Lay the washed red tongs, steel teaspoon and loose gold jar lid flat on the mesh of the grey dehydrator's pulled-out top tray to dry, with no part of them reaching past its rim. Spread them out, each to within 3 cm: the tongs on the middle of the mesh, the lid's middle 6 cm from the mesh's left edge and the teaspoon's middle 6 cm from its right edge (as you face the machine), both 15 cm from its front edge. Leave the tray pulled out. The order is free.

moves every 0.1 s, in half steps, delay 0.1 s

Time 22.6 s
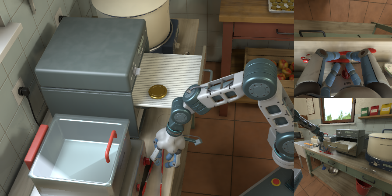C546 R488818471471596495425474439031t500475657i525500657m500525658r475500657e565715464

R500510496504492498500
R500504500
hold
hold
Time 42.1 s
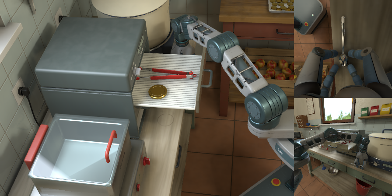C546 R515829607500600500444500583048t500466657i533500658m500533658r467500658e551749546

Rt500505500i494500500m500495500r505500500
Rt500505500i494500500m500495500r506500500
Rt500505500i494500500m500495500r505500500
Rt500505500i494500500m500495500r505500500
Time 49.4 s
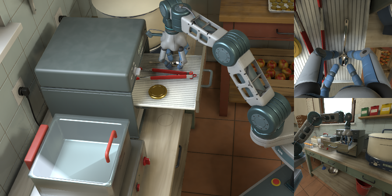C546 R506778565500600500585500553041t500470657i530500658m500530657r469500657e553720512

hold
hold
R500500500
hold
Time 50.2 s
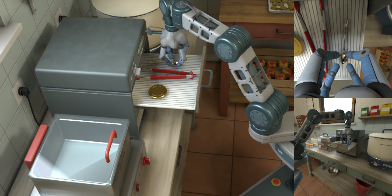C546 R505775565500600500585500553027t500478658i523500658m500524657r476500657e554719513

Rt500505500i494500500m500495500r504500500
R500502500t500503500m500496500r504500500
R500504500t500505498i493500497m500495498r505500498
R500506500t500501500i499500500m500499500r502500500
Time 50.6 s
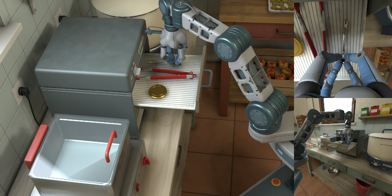C546 R505776565500600500585500553014t500484658i517500658m500517657r482500657e553719513

R500508500
R500510500i502500501m500501501
R500508500
R500506500
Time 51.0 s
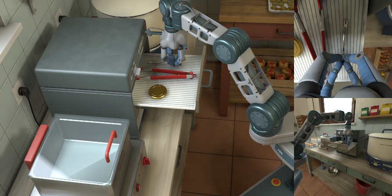C546 R505777565500600500585500553011t500485657i515500657m500515657r484500657e552721512

R499506498
R499504498
hold
R500500500t500498500
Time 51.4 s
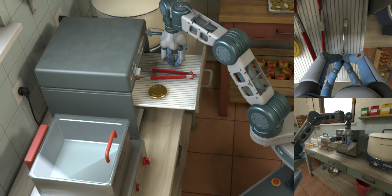C546 R505778565500600500585500553010t500486657i515500657m500515657r484500657e552721512

R500498500
R500494500i502500501
R499488498i501500500
R500478500t500501500
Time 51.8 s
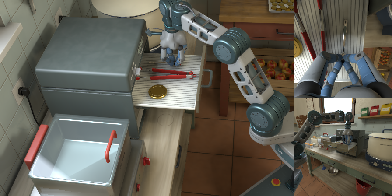C546 R505777565500600500585500553012t500484657i516500658m500515658r484500657e553720513

R498474501
R498470501e525474528
R500472500e530476534
R504480503e523486524
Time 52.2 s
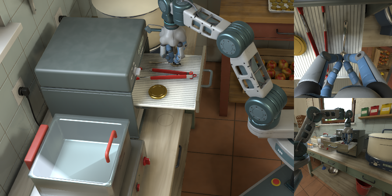C546 R505772565500600500585500553011t500485657i516500657m500515658r484500657e557715516

Re507498510
hold
hold
hold
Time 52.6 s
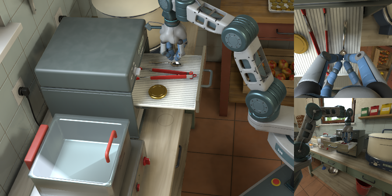C546 R505770565500600500585500553011t500485657i516500657m500515658r484500657e560714519

hold
hold
hold
R500498500e504498507
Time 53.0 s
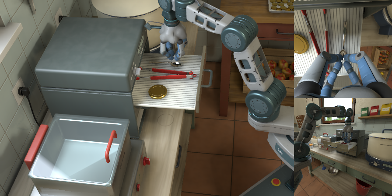C546 R505770565500600500585500553011t500485657i516500657m500515658r484500657e560714519

Re505498506
hold
hold
R504494496507498505500t500487500i512500500m500512500r488500500
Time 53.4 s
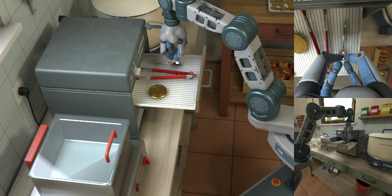C546 R505770565500600500585500553011t500485657i516500657m500515658r484500657e560713520

R513488491514498511500t500480500i524500500m500524500r476500500e544478471
R524478481519498515500t500468500i534500500m500533500r467500500e565472456
R532470479522500518500t500467501i538500500m500539500r462500500e575472440
R534458474523500524500t500460500i540500500m500540500r460500500e587478427
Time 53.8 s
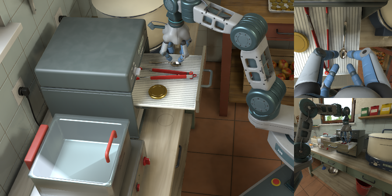C546 R509767563491599510584502554062t500459658i541500658m500540658r459500658e573708510

R538448469522498527500t500460500i539500500m500541500r461500500e599488426
R546444470520498530500t500468500i530500500m500531500r469500500e604500432
R546444472517500529500i520500500m500521499r480500500e603512442
R545448473513500529500t500490499i512500499m500512498r487500499e596524454
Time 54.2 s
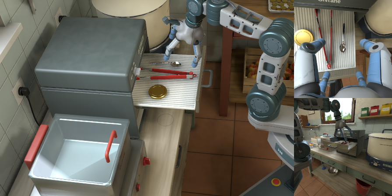C546 R517756557471592526583510555153t500413659i584500659m500585659r416500659e595708496

R543452474509498527500
R542458477506498521500i503500499
R538462477505498518500m500501500
R530470480504498516500
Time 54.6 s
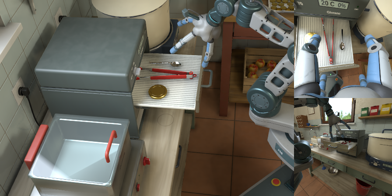C546 R525745552454583532579522557160t500406658i593500658m500593657r406500658e612715489

R524476486502500513500
R514486493
hold
hold
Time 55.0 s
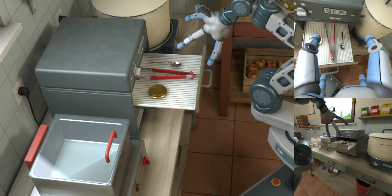C546 R530741549448579534577527558160t500406658i593500657m500593658r406500658e617718489

hold
hold
hold
hold
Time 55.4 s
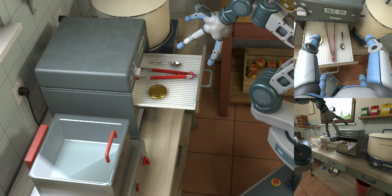C546 R530741549448579533577526558160t500406658i593500657m500593658r406500658e617718489

hold
hold
hold
hold
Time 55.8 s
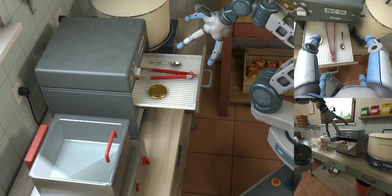C546 R530741549448579533577526558160t500406658i593500657m500593658r406500658e617717489

done
